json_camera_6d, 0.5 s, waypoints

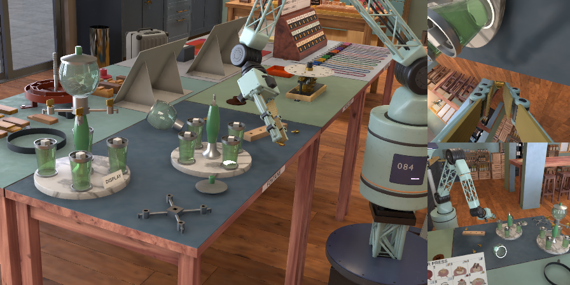R 213 -24 1904, 29 83 -48, 65 19 73, 23. Camera 738, 5 -93 -36
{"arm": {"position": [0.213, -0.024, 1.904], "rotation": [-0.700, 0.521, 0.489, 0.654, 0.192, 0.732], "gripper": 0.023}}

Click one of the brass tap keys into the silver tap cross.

{"arm": {"position": [0.183, -0.007, 1.806], "rotation": [-0.971, 0.222, 0.092, 0.167, 0.347, 0.923], "gripper": 0.018}}
